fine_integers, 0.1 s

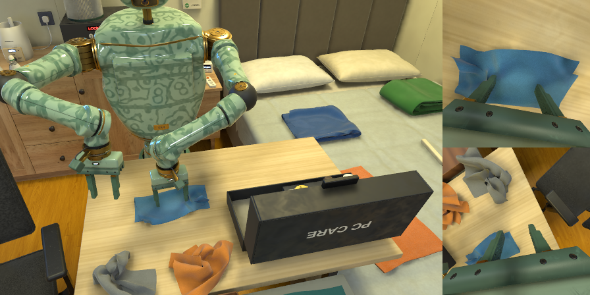R 580 -176 161, 17 -4 -98, -27 -96 0, 51. L 501 1 23, 0 0 -100, 7 -100 0, 81. Base. Camera 1301 -11 811, -79 17 -59, 21 98 0
57971,-17609,16098,30822,-4170,2747,5083,50121,116,2304,31368,1064,27,8081,0,0,0

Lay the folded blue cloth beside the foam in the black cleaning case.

57969,-17604,16090,30820,-4169,2743,5083,50173,109,2046,31366,1070,28,8081,-5,0,4
